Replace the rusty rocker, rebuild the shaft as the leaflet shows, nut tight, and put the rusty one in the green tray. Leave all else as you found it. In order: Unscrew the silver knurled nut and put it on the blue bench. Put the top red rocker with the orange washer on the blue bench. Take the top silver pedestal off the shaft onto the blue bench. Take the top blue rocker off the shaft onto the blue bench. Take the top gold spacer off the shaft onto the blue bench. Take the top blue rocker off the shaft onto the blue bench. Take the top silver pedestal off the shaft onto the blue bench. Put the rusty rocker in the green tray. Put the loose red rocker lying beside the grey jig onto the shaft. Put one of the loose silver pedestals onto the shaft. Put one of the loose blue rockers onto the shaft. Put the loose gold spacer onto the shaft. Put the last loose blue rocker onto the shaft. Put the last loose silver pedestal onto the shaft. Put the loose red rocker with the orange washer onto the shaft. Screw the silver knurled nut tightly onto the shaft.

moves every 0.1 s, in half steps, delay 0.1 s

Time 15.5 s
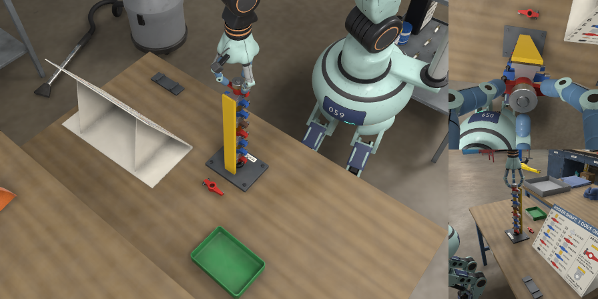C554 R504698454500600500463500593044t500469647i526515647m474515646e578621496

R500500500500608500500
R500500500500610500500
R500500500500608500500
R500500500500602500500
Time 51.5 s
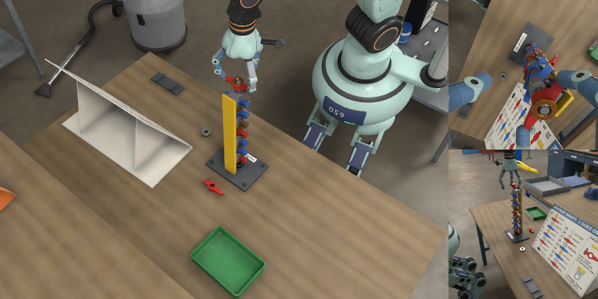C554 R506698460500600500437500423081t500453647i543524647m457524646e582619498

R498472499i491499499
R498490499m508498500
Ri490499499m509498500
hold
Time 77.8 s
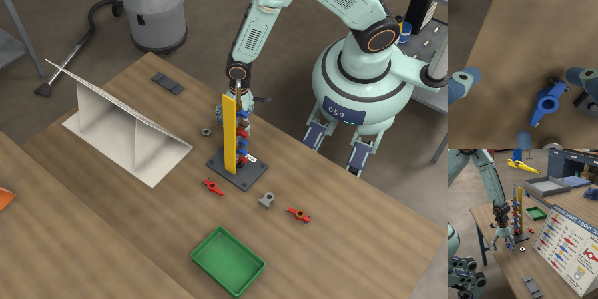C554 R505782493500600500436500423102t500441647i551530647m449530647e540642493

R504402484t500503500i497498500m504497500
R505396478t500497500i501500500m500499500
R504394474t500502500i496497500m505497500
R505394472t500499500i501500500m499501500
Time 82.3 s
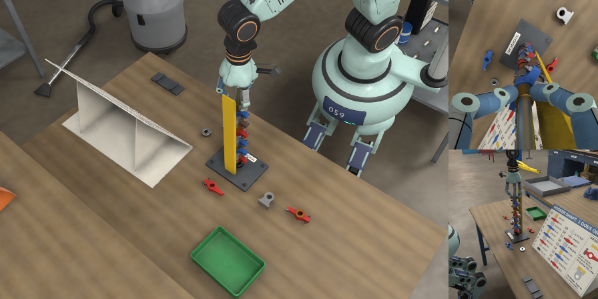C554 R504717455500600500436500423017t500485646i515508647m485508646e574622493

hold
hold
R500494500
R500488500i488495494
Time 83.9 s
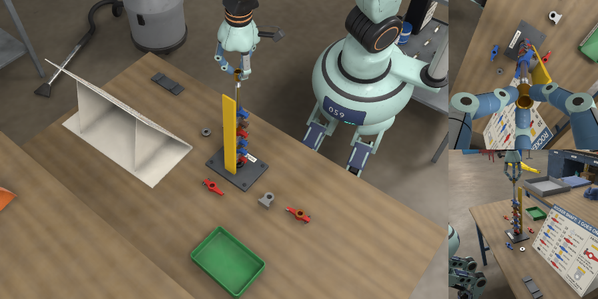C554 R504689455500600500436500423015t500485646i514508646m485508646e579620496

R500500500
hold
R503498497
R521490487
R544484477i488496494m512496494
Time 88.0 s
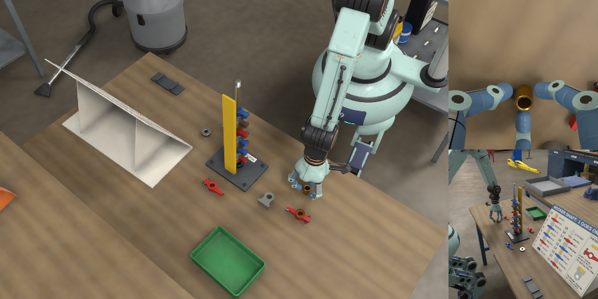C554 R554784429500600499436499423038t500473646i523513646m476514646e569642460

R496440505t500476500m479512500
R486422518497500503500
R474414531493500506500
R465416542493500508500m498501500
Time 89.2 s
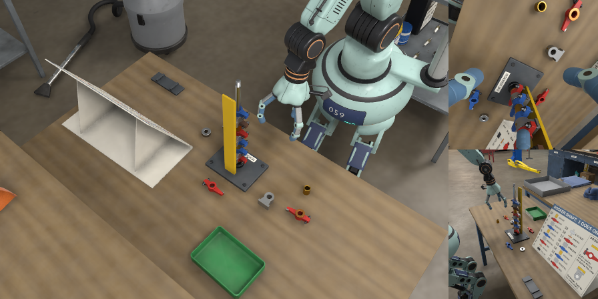C554 R533735453486597482438477425097t500444646i549528646m451528647e592617503

R438436541489500511500
R423450529491500511500
R416468515492500510500
R419486501493502506500
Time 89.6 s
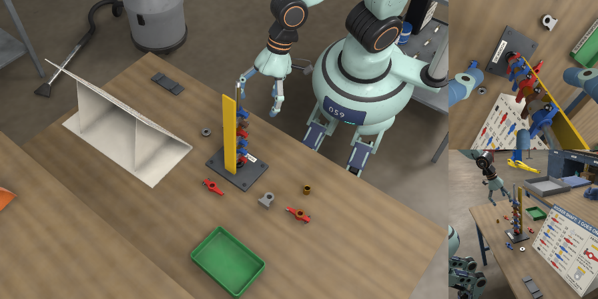C554 R518722461479594474440466427097t500444646i549528646m451528647e599616507

R431498495496502505500
R458502496498500506500
R486500498
hold
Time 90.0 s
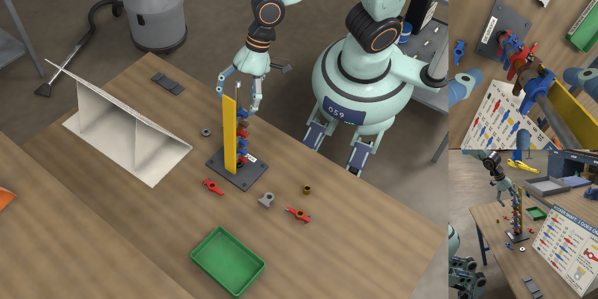C554 R506721460476593471441462429097t500444646i549528646m451528647e591617503

hold
R501514498t500501500i498500500m501499500
R501526498t500505500i494497500m506497500
R501530498t500501500i499500500m501500500
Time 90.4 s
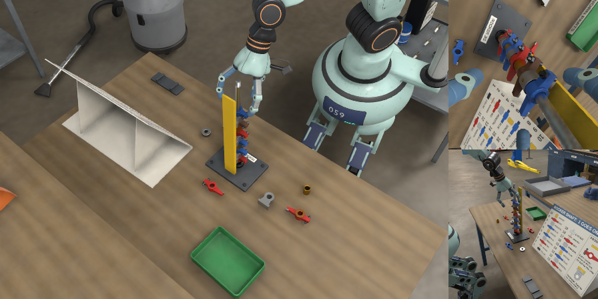C554 R507723460476592471441462429096t500444646i549528646m451528647e590617502

R501526498501502498500t500504500i495497500m505497500
R500514500t500499500i501501500m499501500
R500504500500500500500
R502500501i502501500m498501500
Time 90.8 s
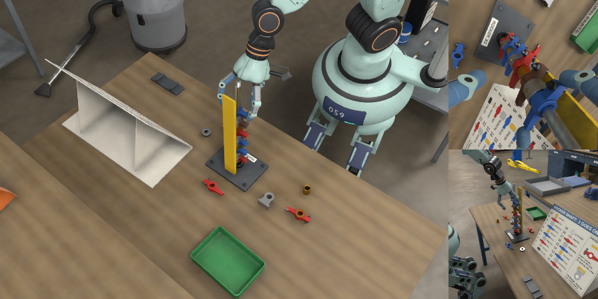C554 R506727460476593471440463429089t500447646i546526646m455526647e587618501

hold
Rt500505500i496497500m504497500
hold
Rt500505500i495497500
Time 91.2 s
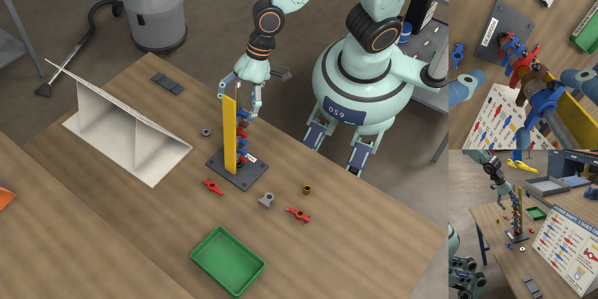C554 R507727460476593471441462429088t500448646i545526646m455526647e587618501

Rt500501500i498499500
Rt500503500i494497500m506497500
Rt500507499i490494499m511494499
Rt500508499i488494498m512494498
Ri488494499
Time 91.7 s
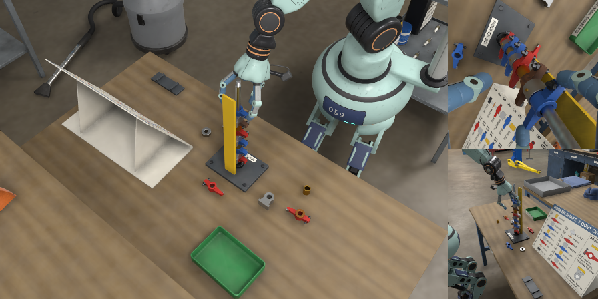C554 R507727460476593471441462429079t500455646i543523646m457523647e587618501

Rt500497501i497500500m502501500
Rt500495501m502501500
Ri496501500m503501500
Ri495500500
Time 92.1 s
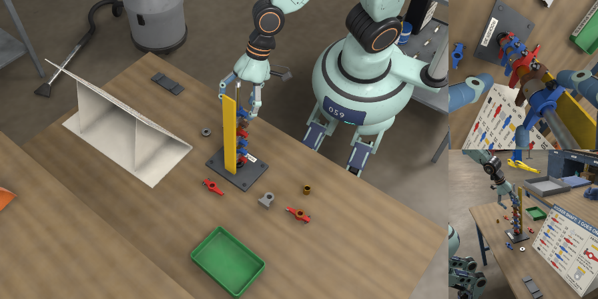C554 R507727460476593471441462429080t500454646i544524647m457524647e587618501

Rm505500500
Ri494499500
R498496499m506500500
R499488497i493498500m506499500
R499474497m507499500
R498462499i492499500
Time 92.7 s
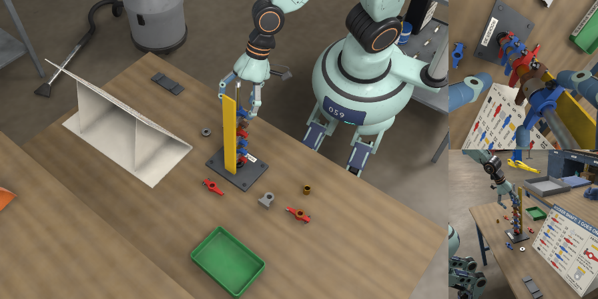C554 R507726459476593471441462429081t500453646i543524647m457524647e588618501

R498456499507500494500m508499500
R499452497513500488500
R497454497520500482500i491499499m508499499
R497454497524500478500m509499499
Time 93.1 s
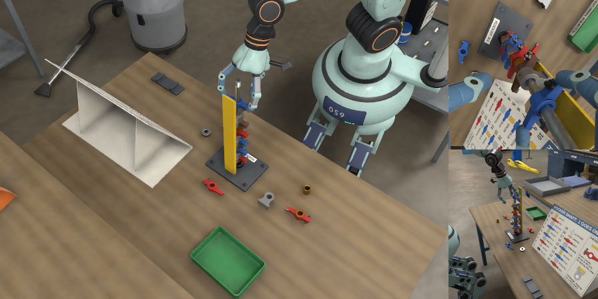C554 R507717459480595476439469427080t500453646i543523647m457524647e590617502

R495454496527500476500i491500499
R495456496527500476500m510499499
R496458498523500481500
R496460498517500485500i490500498m511499498
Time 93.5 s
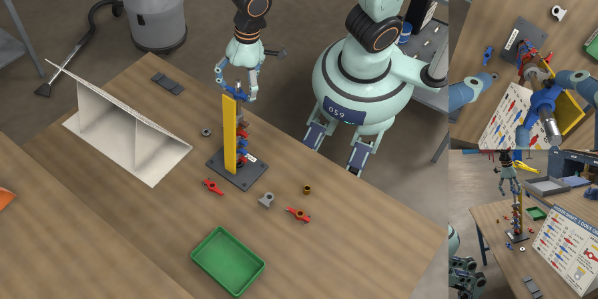C554 R507707460496600495436493424080t500453646i543523647m457524647e583619499

R498460499507500494500
R500456500497500501500i489500498
R502452501i488500499m511499499
R500452500497500501500i488499499
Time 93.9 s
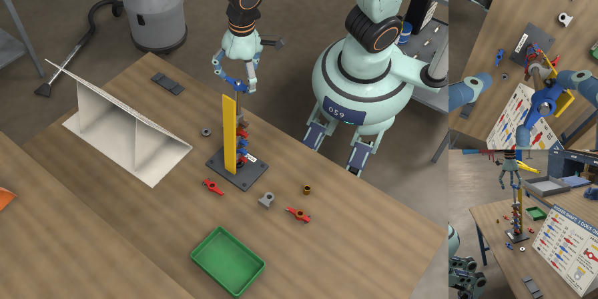C554 R506698460501600501436501423080t500453646i543524646m458524646e582619498

R498470499499500502500i488498499
Ri487498499m512498499
hold
Rm513498499
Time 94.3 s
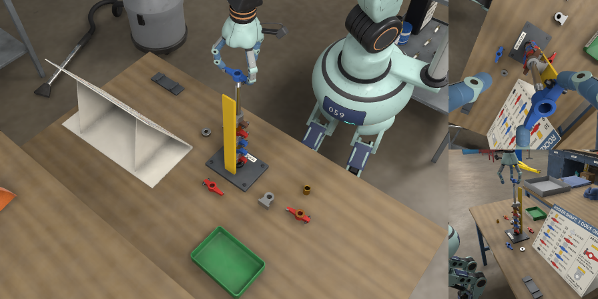C554 R506692460500600500436500423080t500453646i543525646m457524646e583619499

R503498497i486498499
R519488484i486497499m514498499
R541480469
R563492452i486497498
R576512441i485497498m515498498
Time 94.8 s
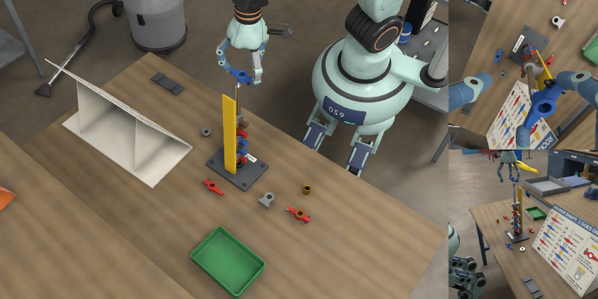C554 R511689456500600500436500423080t500453646i542524647m457524647e585618499

R569544448
R558574459m516497498
R538592475
R524602488i484497498
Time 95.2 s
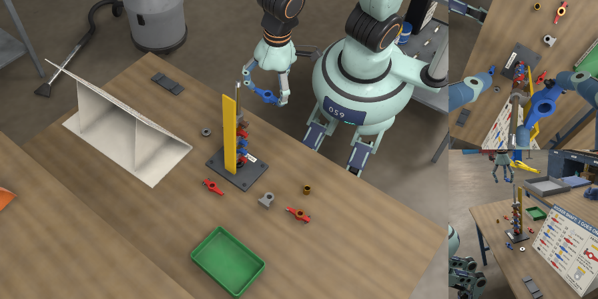C554 R525699445499600500436500423080t500453646i542524647m457524647e589617501

R520608493m517497498
R520608493
R519608495i484496497
R518608494i483496497m518497497
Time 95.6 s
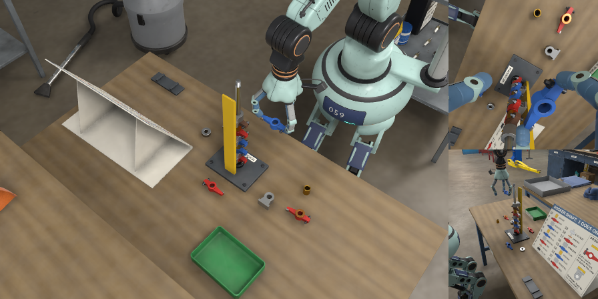C554 R530722443500600500436500423080t500453646i542524647m457524647e585619496

R518608492
R518606492
R518604492m518497497
R519604495i482497497m519497497
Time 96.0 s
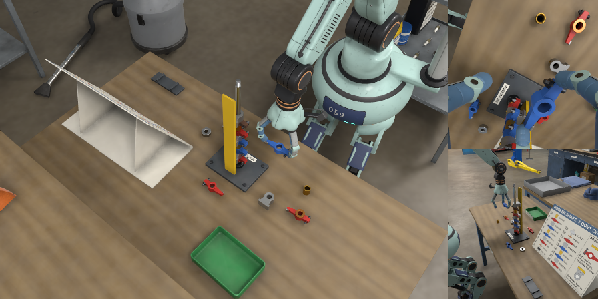C554 R534746441500600500436500423079t500453646i542523647m458524647e577624487

R518606494
R515602495i481498497
R510594496
R507584499m520497497
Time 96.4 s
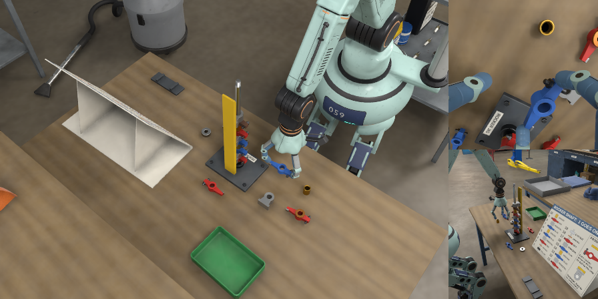C554 R538769440500600500436500423079t500453646i542523647m458524647e568633474

R504568500
R502554501i480498497
R500532500
R500520500m521497497
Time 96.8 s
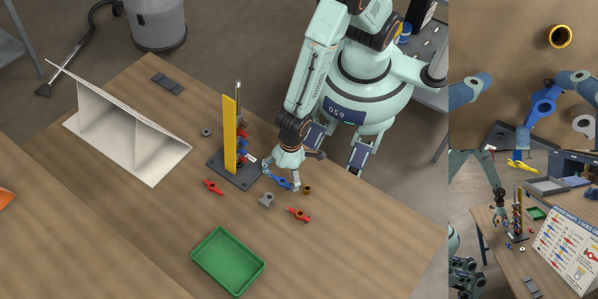C554 R539784440500600500436500423079t500453646i542523647m458524647e561642465

hold
Ri479498497
Rm522497496
hold
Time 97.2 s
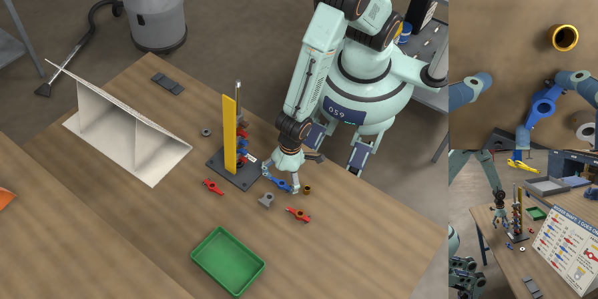C554 R539786439500600499436499423079t500453646i542523646m458524647e560644464

Rt500493500i484502498m517500498
R503502503t500487500i491506500m510504500
R504502506i493508500m508505500
R504502506i495507500m506505500
R504502506i496505500m504504500
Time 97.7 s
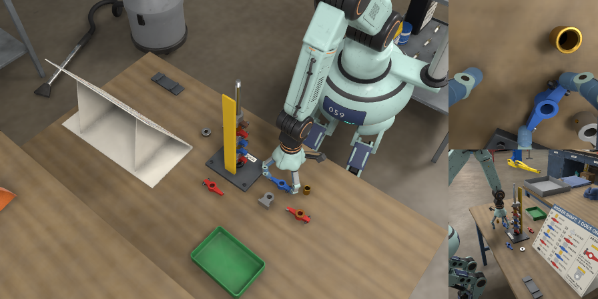C554 R539786440499600499436499423091t500441647i543529647m458528647e560643464

Ri497504500m502503500
Ri498504500m501503500
Ri499503500m500503500
R500500500i500502500m499503500
Ri502501500m498503500
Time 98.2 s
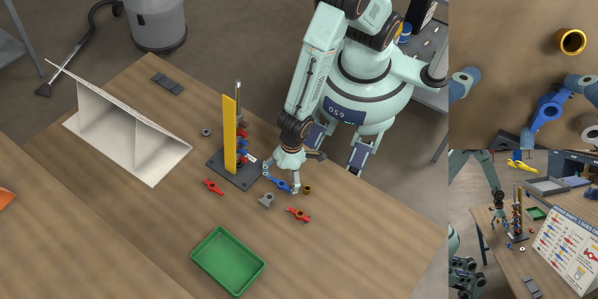C554 R540787441500600499436499423097t500440647i544534647m456532647e560643464

Ri503500500m497502500
Ri505496500m495498500
Ri506495500m494496500
Ri505496500
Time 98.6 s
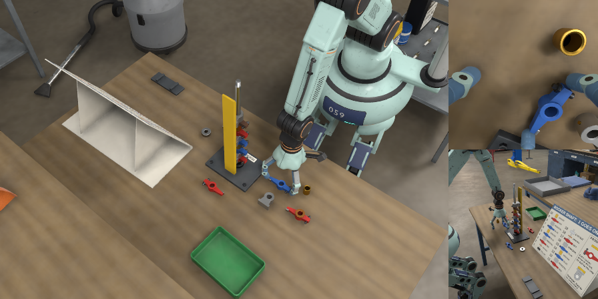C554 R540787441500600500436500423100t500440647i547534647m453534647e560643464

hold
hold
hold
R500472500t500504500i498498500m502499500
R499444502t500507500i493496500m506496500
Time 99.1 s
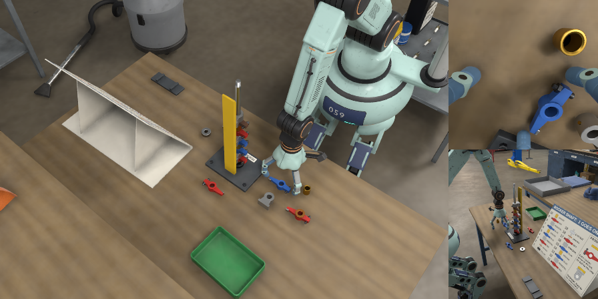C554 R540787441500600500436500423102t500440647i551530647m449530647e560643464

R494422510497498503500t500503500i499499500m501499500
R488416519491500507500t500505500i495497500m505496500
R482410529487500512500t500498500i502501500m498501500
R477410536484500513500
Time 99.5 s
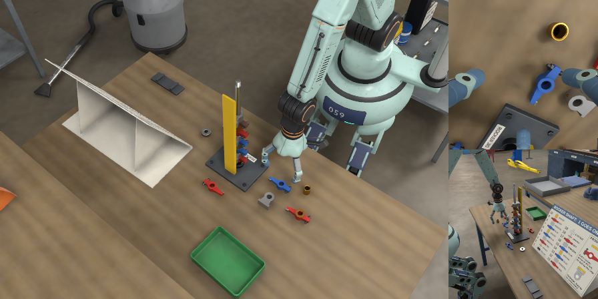C554 R538772443497600496436495423094t500445647i548528647m452528647e568632475

R475410540483500515500
R475410540482500517500
R477414540483500515500t500499500
R474412541483500515500
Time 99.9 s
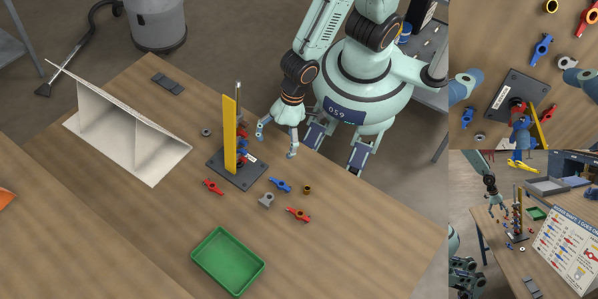C554 R533752451486598483438478425097t500444647i549528647m451528647e581621493

R471414538483500515500
R468418535485500515500
R455428525485502515500
R439442512483502515500
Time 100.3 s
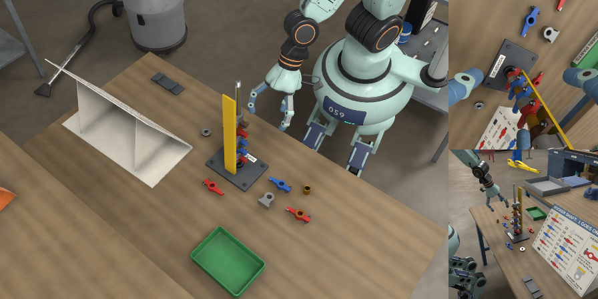C554 R527732459476592470441461429097t500443647i549528647m451528647e598616507

R427462494486500514500
R423482481489500511500
R431496478492500510500
R444502479493500506500
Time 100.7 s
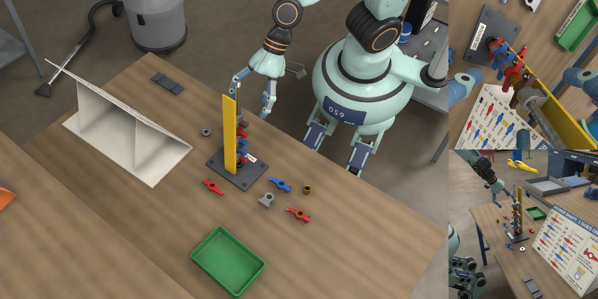C554 R512723458468586460445449434097t500443647i549528647m451529647e597616505

R469502485
hold
R500500500499500502500
hold
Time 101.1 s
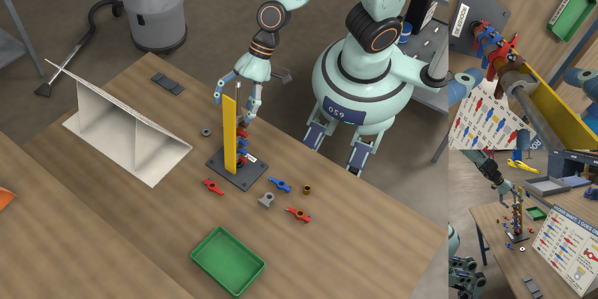C554 R504723454466584457447445435097t500443647i549528647m451529647e590617502

hold
R500510500t500506500i495497500m504498500
R500518500t500512500i490494500m509495500
R500522500500502500500m509494500
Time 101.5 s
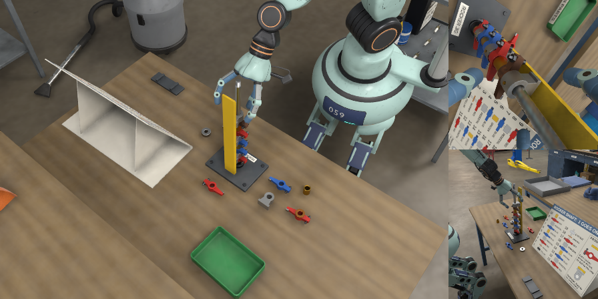C554 R504724455465583457447445436096t500444647i548528647m451528647e590617502

R500518500t500510500i490494500m510494500
R500516500t500511500i490494500m510494500
R500514500t500511500i489494500m511494500
R500510500t500504500i497498500m504498500
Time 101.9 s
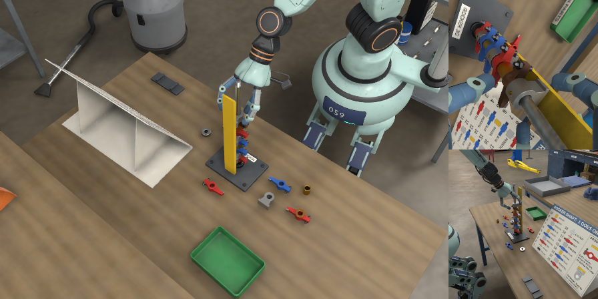C554 R504728455465583457446445436068t500458647i536521647m463521647e587618501

Rt500504499i494496498m507496498
Rt500504500i496498500m504497500
Rt500504500i495497499m505497499
Ri498499500m502499500
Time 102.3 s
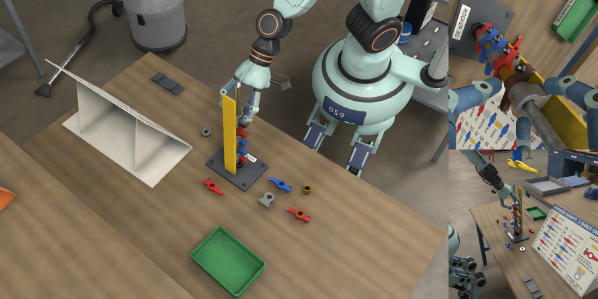C554 R504729455465583457446445436051t500466646i529516646m471517646e586618501

Rt500505500i496498500m504498500
Rm504498500
Rt500505500i496498500
Rt500505500i496498500m504498500
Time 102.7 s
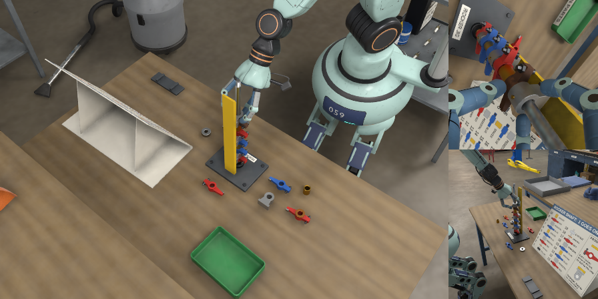C554 R504729455465583457446445436042t500471646i525515646m474515646e586618501

Rt500505500i496498500m504498500
Rt500505500i496498500m504498500
Rt500505500i496498500m504498500
Rt500499500i496498500m504498500
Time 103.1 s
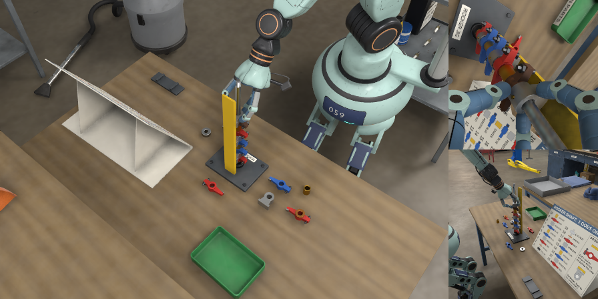C554 R504729455465583457446445436032t500476647i521512646m479512646e586618501

Ri501500500m504498500
Rt500504499i497498499m502499499
Rt500508497i493496497m505497497
Rt500508498i492496497m506496497
hold
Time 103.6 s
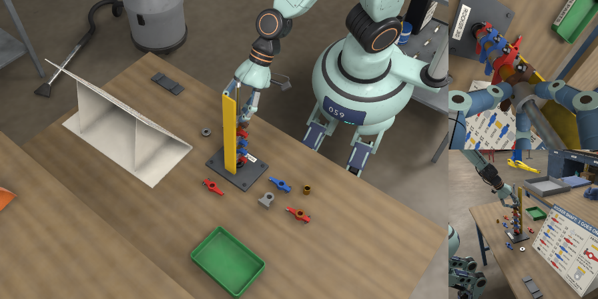C554 R504729455465583457446445436028t500478646i520511647m481511646e586618501

hold
R501494498m507497497
R501486498
R499470497
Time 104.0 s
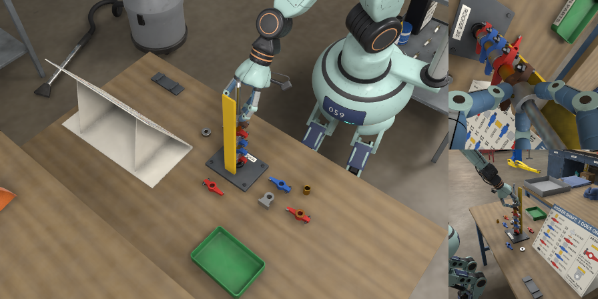C554 R504729455465583458446445436028t500478647i520511647m481510646e587618501

R499456497t500507497i492496496m508497497
R499450497503500499500t500508497i491495496m509497497
R500450496507498494500i490495496
R498456495514498486500m510497496
